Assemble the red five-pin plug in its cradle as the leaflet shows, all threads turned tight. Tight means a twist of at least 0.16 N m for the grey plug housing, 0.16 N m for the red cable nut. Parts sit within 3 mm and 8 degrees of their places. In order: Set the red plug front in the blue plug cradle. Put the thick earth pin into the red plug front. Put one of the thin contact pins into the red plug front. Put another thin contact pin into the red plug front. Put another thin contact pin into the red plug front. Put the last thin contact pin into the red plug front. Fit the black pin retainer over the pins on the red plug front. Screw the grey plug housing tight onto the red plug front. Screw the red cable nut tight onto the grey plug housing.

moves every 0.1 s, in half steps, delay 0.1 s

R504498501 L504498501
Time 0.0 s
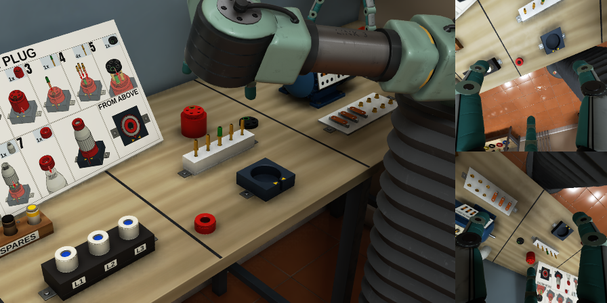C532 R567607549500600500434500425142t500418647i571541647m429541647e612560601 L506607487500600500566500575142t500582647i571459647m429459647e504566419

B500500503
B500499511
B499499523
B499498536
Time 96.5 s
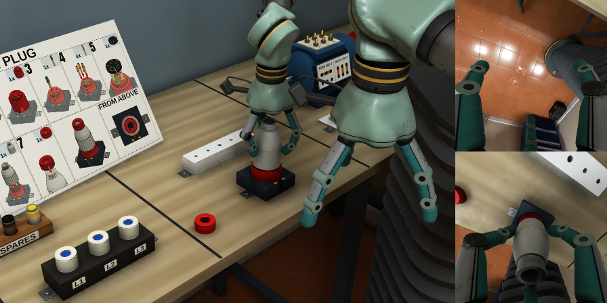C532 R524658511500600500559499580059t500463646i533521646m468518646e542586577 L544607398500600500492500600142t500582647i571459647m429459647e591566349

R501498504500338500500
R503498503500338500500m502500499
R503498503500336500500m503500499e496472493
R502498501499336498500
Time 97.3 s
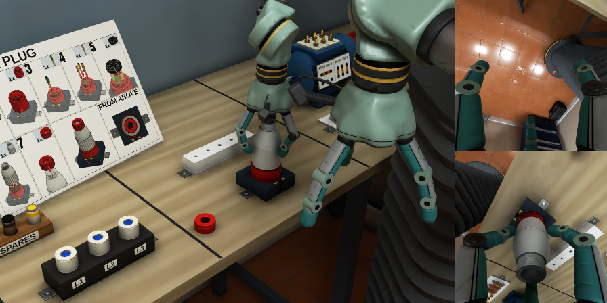C532 R524658511500600501412500548059t500463646i533521646m469518646e540575575 L544607398500600500492500600142t500582647i571459647m429459647e591565349

R502496501498338501500m500500501
R502498501500350500500
R502498501500372500500
R502498501500406500500t500503501i496497500m500499500
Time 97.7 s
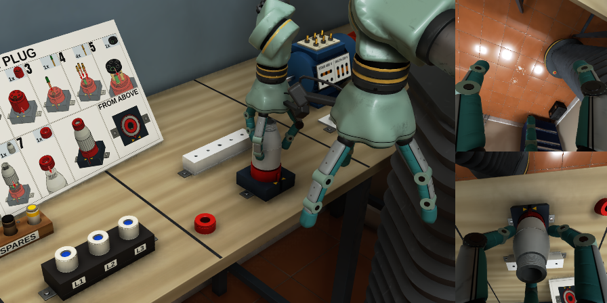C532 R524658511500600500405500467059t500463646i533521646m469519647e540570573 L544607398500600500492500600142t500582647i571459647m429459647e591565349

R502498501500444500500
Rt500504501i496497500
Rt500505499i493495498m509495498
Rt500518494i478486491m525487490
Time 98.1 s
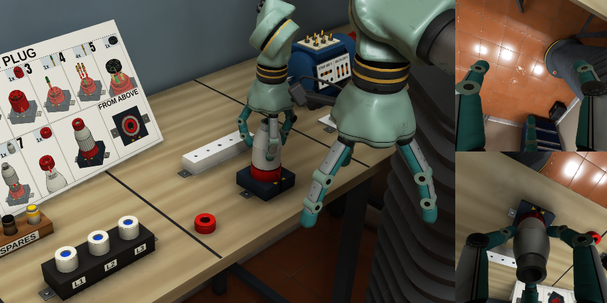C532 R524658511500600500421500439056t500465647i531519647m468518647e540569572 L544607398500600500492500600142t500582647i571459647m429459647e591565349

Rt500528487i466479481m536480480
R502496501500516500500t500525489i469481484m533483483
R502496501500544500500t500522491i472484487m529485486
R502496501500580500500t500519493i474485488m527485488
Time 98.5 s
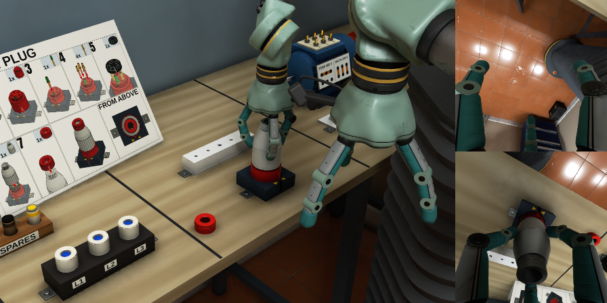C532 R524658511500600500419500441052t500467646i530518646m471517646e540569572 L544607398500600500492500600142t500582647i571459647m429459647e591565349

R501496504500616500500m526485488
R501498504500640500500t500518493i474486489m525485489
R501498504500654500500t500519493
R502498501501660502500m526486488
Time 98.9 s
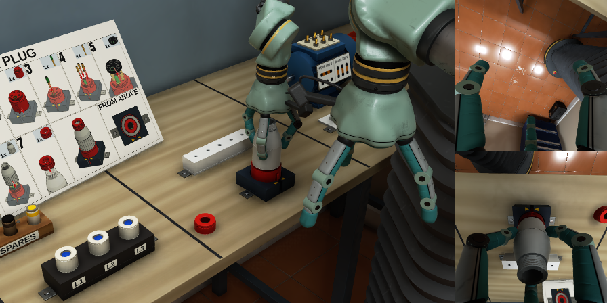C532 R524658511500600501401500485053t500467646i530518646m471517646e540572573 L544607398500600500492500600142t500582647i571459647m429459647e591565349

R502498501501662502500t500521493i473485488m527485488
R502498501501662502500
R502498501500664500500
R501498502498664501500
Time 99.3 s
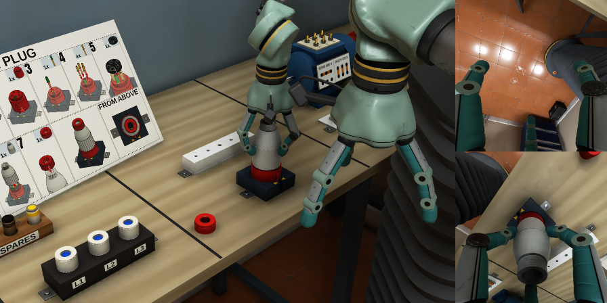C532 R524659511500600501423500564053t500466646i530518646m470517646e541577575 L544607398500600500492500600142t500582647i571459647m429459647e591565349

R501498502501664502500
R501498502501664502500
R502498501501662502500t500520492i473487488m527486488
R501498502501664502500
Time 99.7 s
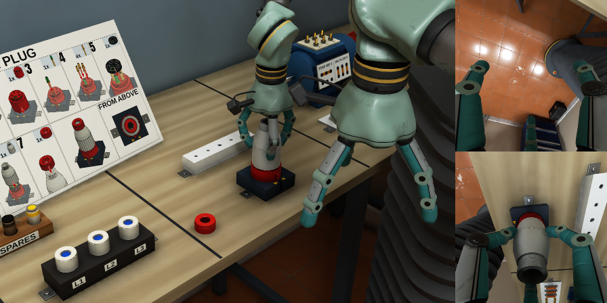C532 R524659511501600500509500600053t500466646i530518646m470516646e542585577 L544607398500600500492500600142t500582647i571459647m429459647e591565349

R503498503500662500500
R503498503500664500500
R503498503500664500500t500520492i472485487m528485487
R503498503501664502500
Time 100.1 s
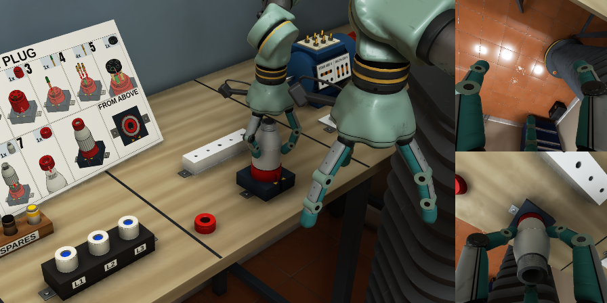C532 R524659511501600500581500558053t500467646i530518646m470517646e543592578 L544607398500600500492500600142t500582647i571459647m429459647e591565349

R502498501501662502500
R502498501501662502500t500521492m529485487
R502498501500662500500i471485487
R502498501500664500500
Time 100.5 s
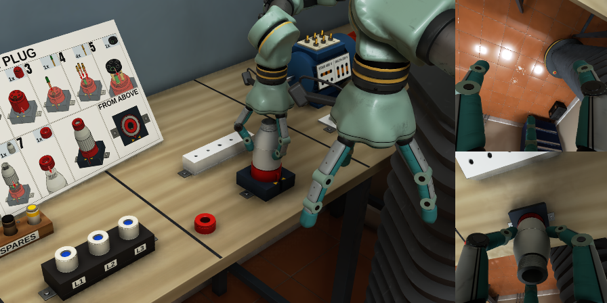C532 R524659511500600500597500477052t500467646i530518646m470517646e544599578 L544607398500600500492500600142t500582647i571459647m429459647e591565349

R502498501500662500500
R502498501500650500500
R502498501500628500500
R503498503500594500500
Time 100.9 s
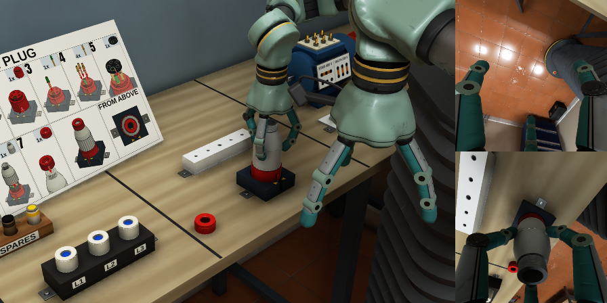C532 R524659511500600500549500413052t500467646i531518646m471518646e546606578 L544607398500600500492500600142t500582647i571459647m429459647e591565349

R502498501500556500500i470487487m527484487
R502498501500528500500t500520493i470488487m525483488
hold
Ri469490487m524482488
